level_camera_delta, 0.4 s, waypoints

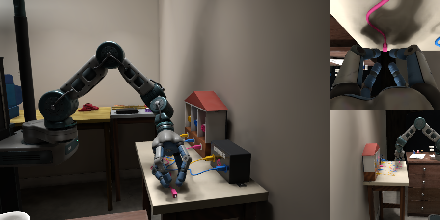R 24 324 666, 14 71 -69, 79 -50 -35, 35, tips 0 -27 157, 27 0 157, 0 27 157, -27 0 157. Base. Camera 371, 0 17 99, 100 0 0

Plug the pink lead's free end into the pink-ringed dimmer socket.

R500514498500499500501t500499500i500500500m500500500r500500500 B500500500
